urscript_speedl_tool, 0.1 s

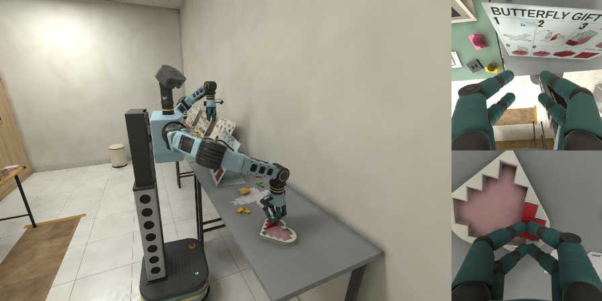R 214 576 761, 0 100 0, -60 0 80, 0, tips 19 -8 129, 19 7 129, -19 7 130, -19 -4 130. L -104 252 1438, 0 100 0, 28 0 -96, 34, tips 19 25 131, 19 -25 131, -19 -25 131, -19 25 131. Base. Camera 615, 0 32 95, 100 0 0

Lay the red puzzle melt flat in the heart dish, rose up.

speedl(in_tool([0.000, 0.000, 0.000, 0.00, 0.00, 0.00]), a=5) # right
rq_move(227) # right
set_thumb([0.000, -0.110, 0.020]) # right
set_index([0.000, 0.140, 0.030]) # right
set_middle([0.000, 0.160, 0.040]) # right
set_ring([0.000, -0.170, 0.040]) # right
speedl(in_tool([0.000, 0.000, 0.000, 0.00, 0.00, 0.00]), a=5) # left
rq_move(177) # left
set_thumb([0.000, 0.000, 0.000]) # left
set_index([0.000, 0.000, 0.000]) # left
set_middle([0.000, 0.000, 0.000]) # left
set_ring([0.000, 0.000, 0.000]) # left
set_base([0.000, 0.000, 0.00])
